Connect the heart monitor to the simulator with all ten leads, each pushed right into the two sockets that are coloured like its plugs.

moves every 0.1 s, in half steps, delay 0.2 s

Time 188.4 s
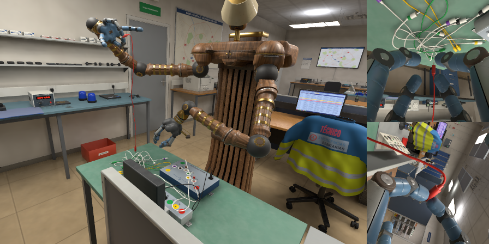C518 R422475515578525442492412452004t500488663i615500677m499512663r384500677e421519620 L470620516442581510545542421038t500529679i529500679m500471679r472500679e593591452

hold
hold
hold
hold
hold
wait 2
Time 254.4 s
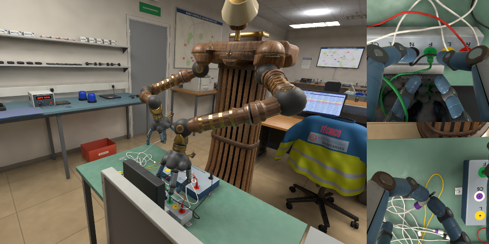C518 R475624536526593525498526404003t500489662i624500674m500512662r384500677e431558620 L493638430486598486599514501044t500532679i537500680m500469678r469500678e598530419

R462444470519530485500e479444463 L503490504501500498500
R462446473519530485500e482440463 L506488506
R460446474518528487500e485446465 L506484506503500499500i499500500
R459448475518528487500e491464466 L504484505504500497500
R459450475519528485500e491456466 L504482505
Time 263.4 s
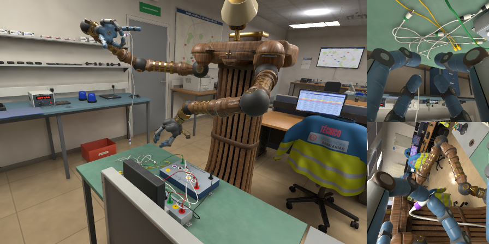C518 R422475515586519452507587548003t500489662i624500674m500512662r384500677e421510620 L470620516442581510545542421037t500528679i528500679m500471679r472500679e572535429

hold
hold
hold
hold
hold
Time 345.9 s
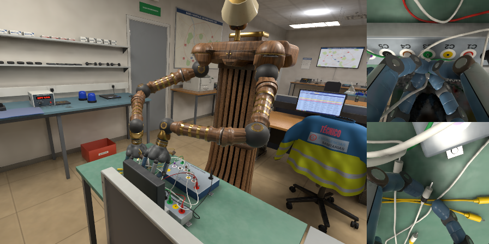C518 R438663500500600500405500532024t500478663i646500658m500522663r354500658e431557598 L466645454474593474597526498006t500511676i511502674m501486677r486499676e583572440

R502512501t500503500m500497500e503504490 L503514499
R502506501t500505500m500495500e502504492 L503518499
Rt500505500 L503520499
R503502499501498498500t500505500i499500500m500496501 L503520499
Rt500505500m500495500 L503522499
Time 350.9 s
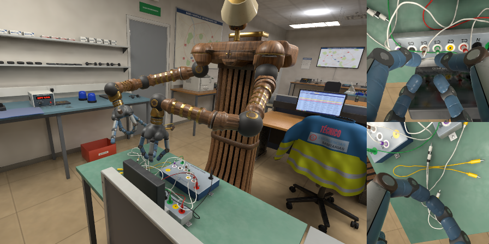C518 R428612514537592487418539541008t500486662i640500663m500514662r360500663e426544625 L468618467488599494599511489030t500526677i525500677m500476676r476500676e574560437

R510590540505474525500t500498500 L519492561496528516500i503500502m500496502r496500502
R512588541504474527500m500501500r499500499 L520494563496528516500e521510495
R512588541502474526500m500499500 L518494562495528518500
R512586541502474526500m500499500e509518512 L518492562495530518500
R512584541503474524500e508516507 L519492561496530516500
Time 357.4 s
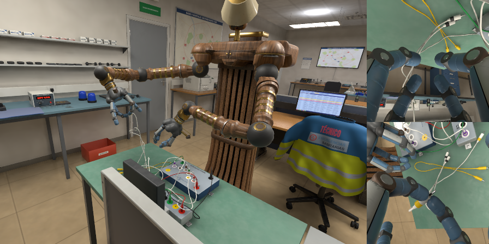C518 R425575514558580486427559533004t500489663i616500677m500512663r384500677e422528621 L470621516442581510545542421038t500529679i529500679m500471679r471500679e587571438

R496394495498516474500e496476486
R498394499500514475500e496474486
R497394501500514475500e499480490
R497394501499516472500e498478492
R498396504499516472500e499480497
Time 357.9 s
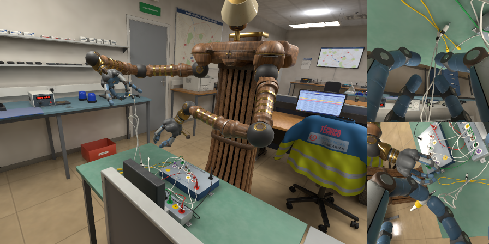C518 R423546513572565476447574542004t500489663i616500677m500512663r384500677e422521620 L470620516442581510544542421038t500529679i529500679m500471679r471500679e587571438

R499396506498516474500e497482496
R499394506498516474500e498478499
R500394504499516472500e500482500
R502394505499516472500e498482499
R502396505498514474500e500488500
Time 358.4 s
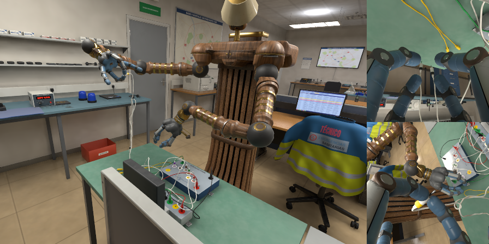C518 R422518513581546464473584547004t500489663i616500677m500512663r384500677e421515623 L470620516442581510544542421038t500529679i529500679m500471679r471500679e587571438

R502396505498516474500e500508496
R502396505498516474500e499512493
R502398505498514474500e499514488
R504402505499512477500e499506486
R506416501499508486500e497490485
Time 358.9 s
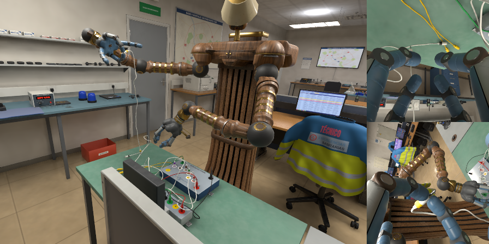C518 R422489515583527452500587549004t500489663i616500677m500512663r384500677e422514624 L470620516442581510545542421038t500529679i529500679m500471679r471500679e587571438

R504432500e498472483 Le497498501
R504462500e499478486
hold
R504498500
hold
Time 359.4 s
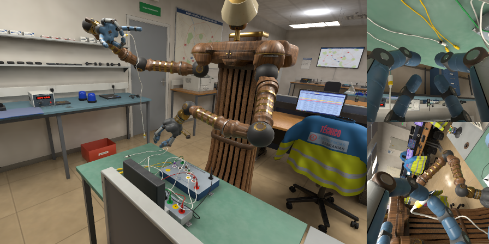C518 R422475515583522449507587548004t500489663i616500677m500512663r384500677e421509622 L470620516442581510544542421038t500529679i529500679m500471679r471500679e587571438

R504498500
hold
R507498499
R507498499
R507498499
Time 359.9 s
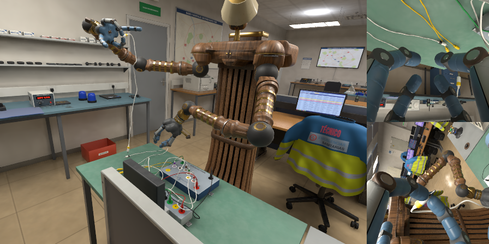C518 R422475515583522449507587548004t500489663i616500677m500512663r384500677e421510622 L470620516442581510545542421038t500529679i529500679m500471679r471500679e587571438

hold
hold
hold
hold
hold
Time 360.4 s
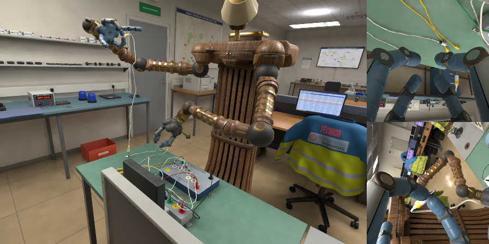C518 R422475515583522449507587548004t500489663i616500677m500512663r384500677e421510622 L470620516442581510545542421038t500529679i529500679m500471679r471500679e587571438

hold
hold
hold
hold
hold
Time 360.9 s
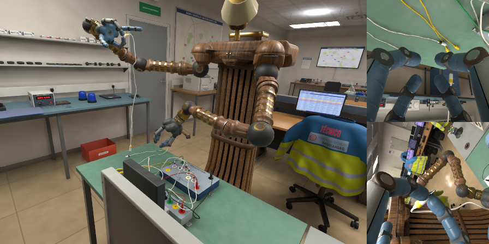C518 R422475515583522449507587548004t500489663i616500677m500512663r384500677e421510622 L470620516442581510545542421038t500529679i529500679m500471679r471500679e587571438

hold
hold
hold
hold
hold
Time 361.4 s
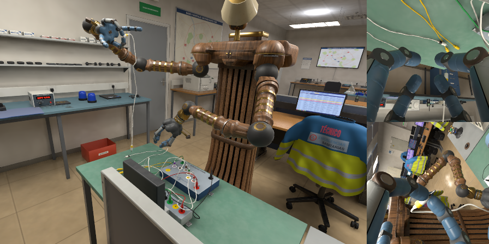C518 R422475515583522449507587548004t500489663i616500677m500512663r384500677e421510622 L470620516442581510545542421038t500529679i529500679m500471679r471500679e587571438

hold
hold
hold
hold
hold
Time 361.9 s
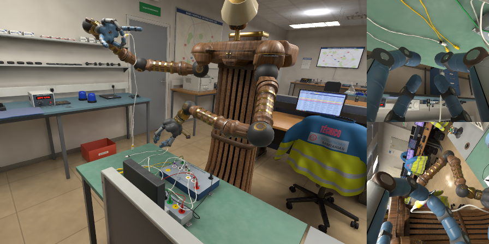C518 R422475515583522449507587548004t500489663i616500677m500512663r384500677e421510622 L470620516442581510545542421038t500529679i529500679m500471679r471500679e587571438

hold
hold
hold
hold
hold
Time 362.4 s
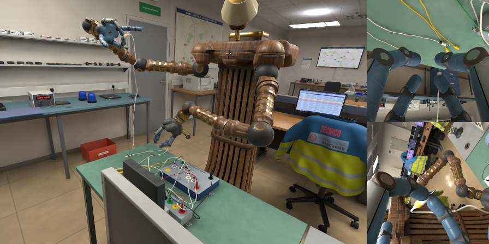C518 R422475515583522449507587548004t500489663i616500677m500512663r384500677e421510622 L470620516442581510545542421038t500529679i529500679m500471679r471500679e587571438

hold
hold
hold
hold
hold
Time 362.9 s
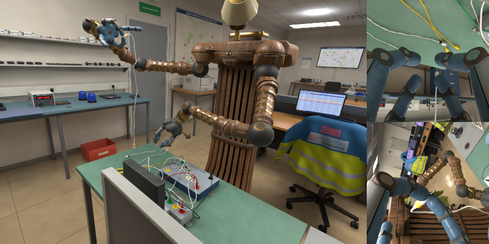C518 R422475515583522449507587548004t500489663i616500677m500512663r384500677e421510622 L470620516442581510545542421038t500529679i529500679m500471679r471500679e587571438

hold
hold
hold
hold
hold
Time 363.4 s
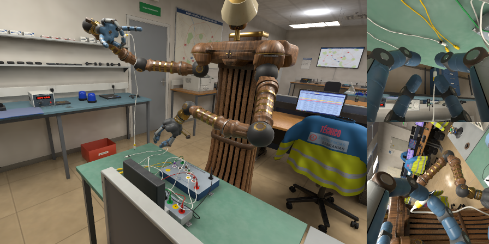C518 R422475515583522449507587548004t500489663i616500677m500512663r384500677e421510622 L470620516442581510545542421038t500529679i529500679m500471679r471500679e587571438

hold
hold
hold
hold
hold
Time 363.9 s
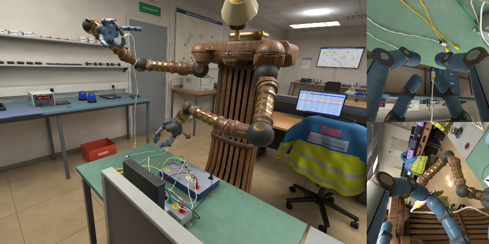C518 R422475515583522449507587548004t500489663i616500677m500512663r384500677e421510622 L470620516442581510545542421038t500529679i529500679m500471679r471500679e587571438

hold
hold
hold
hold
hold
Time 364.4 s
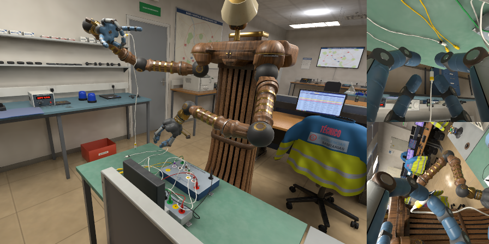C518 R422475515583522449507587548004t500489663i616500677m500512663r384500677e421510622 L470620516442581510545542421038t500529679i529500679m500471679r471500679e587571438

hold
hold
hold
hold
hold
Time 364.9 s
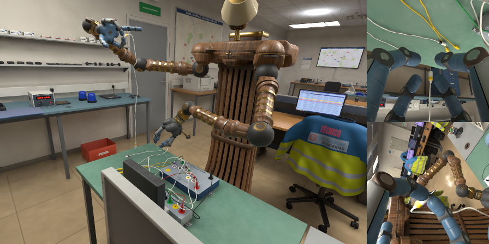C518 R422475515583522449507587548004t500489663i616500677m500512663r384500677e421510622 L470620516442581510545542421038t500529679i529500679m500471679r471500679e587571438

hold
hold
hold
Rt500515488m499476478
hold
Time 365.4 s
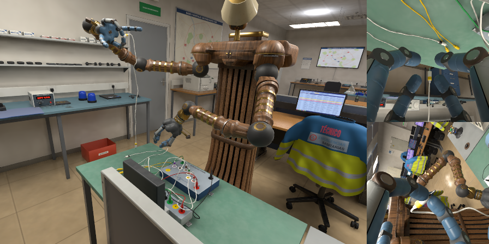C518 R422475515583522449507587548004t500489663i616500677m500512663r384500677e421510622 L470620516442581510545542421038t500529679i529500679m500471679r471500679e587571438

hold
hold
hold
hold
hold
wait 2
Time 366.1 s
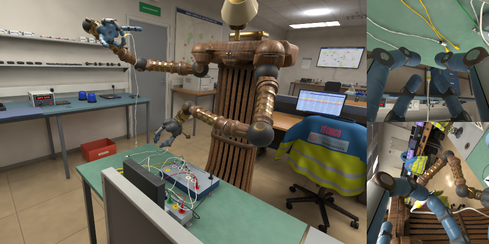C518 R422475515583522449507587548004t500489663i616500677m500512663r384500677e421510622 L470620516442581510545542421038t500529679i529500679m500471679r471500679e587571438

hold
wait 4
L501500503500498500500m500499500r499500500
L492506514500490500500t500502500i502500500m500498500r498500500
L480510528500480500500
L473514538500474500500
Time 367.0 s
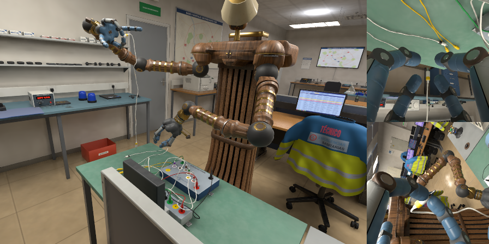C518 R422475514583522449507587548004t500489663i616500677m500512663r384500677e421510622 L470621517442581509546541421038t500529679i529500679m500471679r471500679e585572440

L471516541500470500500e440536556
L469516540499468502500e437534561
L467516539499468502500e437530566
L462514532499468502500
L458510523499470502500
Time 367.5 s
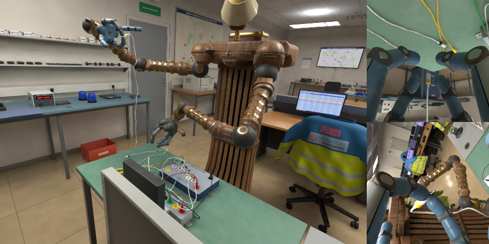C518 R422475515583522449507587548004t500489663i616500677m500512663r384500677e421510622 L461625526442581494564542436041t500531679i531500679m500470679r469500679e570582455

L459506509499472502500
R504498500 L462502498499476502500
L479500497499486502500
hold
hold
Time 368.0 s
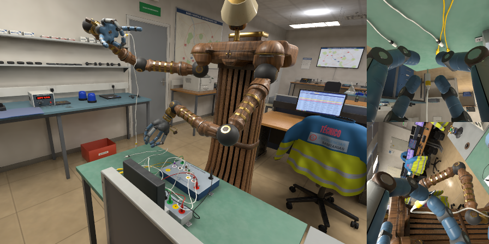C518 R422475515583522449507587548004t500489663i616500677m500512663r384500677e421510622 L450628529445581480579541454041t500531679i531500679m500470679r469500679e558584467

hold
L503498499
hold
hold
hold
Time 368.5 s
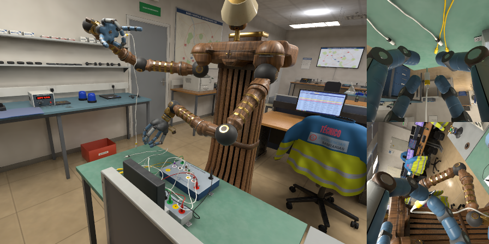C518 R422475515583522449507587548004t500489663i616500677m500512663r384500677e421510622 L450628529445581479579542454041t500531679i531500679m500470679r469500679e558584467

hold
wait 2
L479498493502500501500
L456498485
L443498478503498499500e470476504
L442498477t500497500i497500500m500503500r502500500
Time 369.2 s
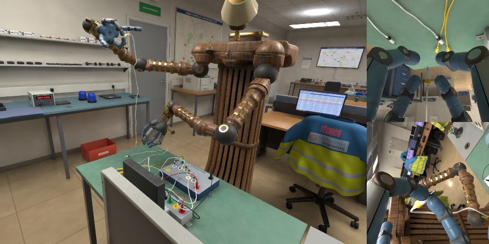C518 R422475515583522449507587548004t500489663i616500677m500512663r384500677e421510622 L445628527445581479579542455041t500531679i531500679m500470679r469500679e556583468

L450496480t500495500i495500500m500505500r504500500
L466496486t500495500
L484494491t500495500i495500500m500505500r505500500
Lt500495500i495500500m500505500r505500500
Lt500495500i495500500m500505500r505500500
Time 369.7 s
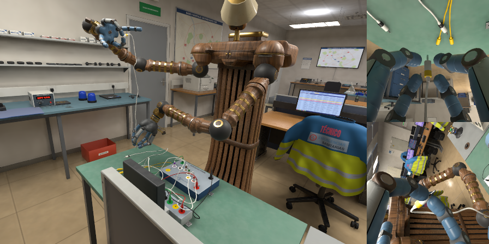C518 R422475515583522449507587548004t500489663i616500677m500512663r384500677e421510622 L433628523446582480579542456031t500525679i526500679m500474679r473500679e551579469

Lt500495500i495500500m500505500r505500500
Lt500495500i494500500m500506500r505500500
Lt500495500i494500500m500506500r505500500
Lt500495500i494500500m500506500r505500500
Lt500495500i494500500m500506500r505500500
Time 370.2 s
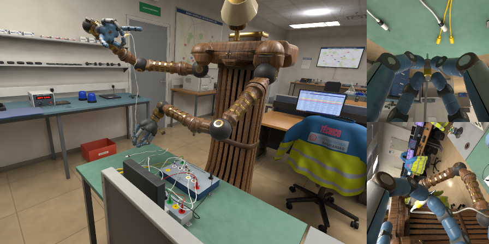C518 R422475515583522449507587548004t500489663i616500677m500512663r384500677e421510622 L433628523445581480579542456016t500518679i519500679m500482679r480500679e551579469

Lt500494500i494500500m500506500r506500500
Lt500499499i493500499m500502499r506500499
L502498501t500497499i496500498m500504498r503500499
Lt500489493i484500490m500517490r515500491
Lt500480487i472500479m500530480r527500481
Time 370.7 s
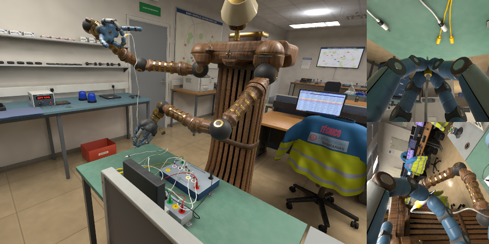C518 R422475515583522449507587548004t500489663i616500677m500512663r384500677e421510622 L433628523445581480579542456010t500514680i514500681m500485680r485500680e551579469

Lt500474482i464500472m500537472r534500473
Lt500476483i465500473m500536473r533500475
Lt500476484i466501474
Lr532500476
hold
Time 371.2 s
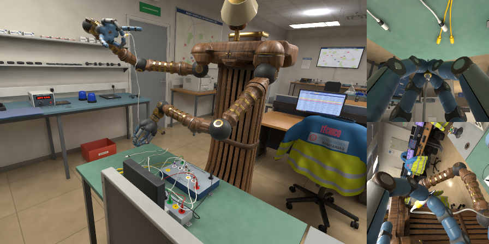C518 R422475515583522449507587548004t500489663i616500677m500512663r384500677e421510622 L433628523445581480579542456005t500512678i512500679m500487679r487500678e551579469

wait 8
R515534490 L529496484499508497500
R528572479 L556492469499516493500e542498452
R531590472 L575490454499520488500e554494438
R532588474 L582490449501522485500e560490435
R531590476 L588492447500524484500e567488436
R529590475 L589490448500524484500e567484439
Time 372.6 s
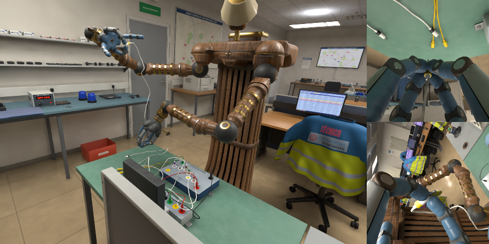C518 R427490510583521449507587548004t500489663i616500677m500512663r384500677e422523624 L445626516448584486575537446005t500512678i512500679m500487679r487500678e563578457

R529590475 L588490450500524484500e565480442
R529588475 L588490447501524482500e565476444
R531588476 L589492448501524482500e564472448
R532590474 L589492448501524482500
R530590473e513550489 L589492448498524483500
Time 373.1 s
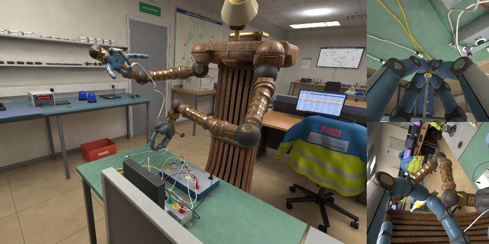C518 R434515503583521449507588548004t500489663i616500677m500512663r384500677e425539624 L469625503458591496566528430005t500512678i512500679m500487679r487500678e583573441

R530590473e513546489 L589492448498524483500
R529588475e514546487 L589490448501524482500
R529588475e517548486 L589492448501524482500
R531588476e518548484 L588496450501524482500
R532590474e518546484 L586502451501524482500
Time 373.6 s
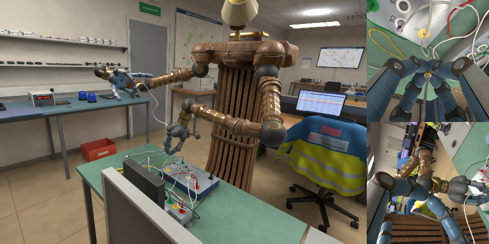C518 R442540496583521449507588548004t500489663i616500677m500512663r384500677e429553622 L493623489471596503551519416005t500512678i512500679m500487679r487500678e603565430

R529590475e517544482 L579524454500524484500
R529588475e518542480 L568548462499520486500
R529588475e520542479 L548568474500512491500
R529588475e521540477 L527576487
R529584477e520536476 L512568495
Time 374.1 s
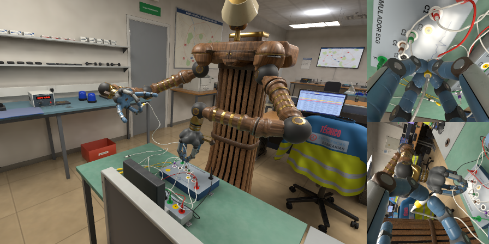C518 R449565488583521449507588548004t500489663i616500677m500512663r384500677e435566619 L513630478485599507535512407005t500512678i512500679m500487679r487500678e618561427

R522570480e516528479 L504548500
R513540489 L503524499
R505512498
L504500502
hold
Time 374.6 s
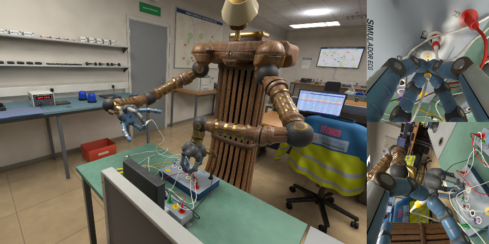C518 R454583483583521449507588548004t500489663i616500677m500512663r384500677e438573615 L515644476486599508535513407005t500512678i512500679m500487679r487500678e621565429

hold
hold
R500498500
R499498502
hold
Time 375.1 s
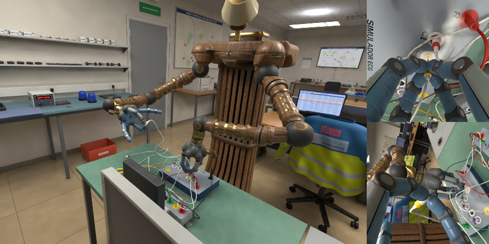C518 R455583484583522449507587548004t500489663i616500677m500512663r384500677e438573615 L515644477486599508535512407005t500512678i512500679m500487679r487500678e621565429

hold
hold
hold
hold
L499506502499500497500
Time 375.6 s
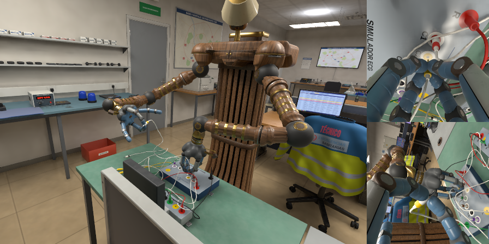C518 R454583484583522449507587548004t500489663i616500677m500512663r384500677e438573616 L515644477486599508535512407005t500512678i512500679m500487679r487500678e621565429

L498510504500500496500
L498510504
L501510503
L504510502
L504510502
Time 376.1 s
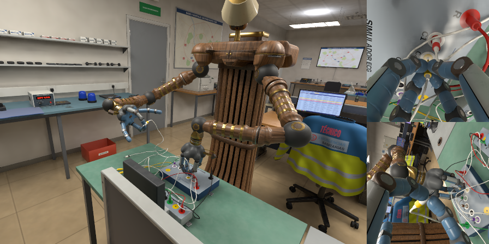C518 R454583484583522449507587548004t500489663i616500677m500512663r384500677e438573616 L515645477488599508535512407005t500512678i512500679m500487679r487500678e618566429

L504512500
L502516501
L502520501
L502522501
L504522500
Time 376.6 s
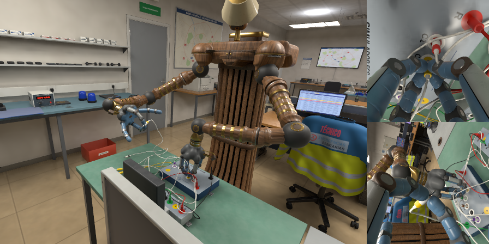C518 R454583484583522449507587548004t500489663i616500677m500512663r384500677e438572615 L515648477488599508535511407005t500512678i512500679m500487679r487500678e618567430

L504526502
L502522501
hold
hold
hold
R521520482 L502516501t500479486i469500477m500532477r529500479
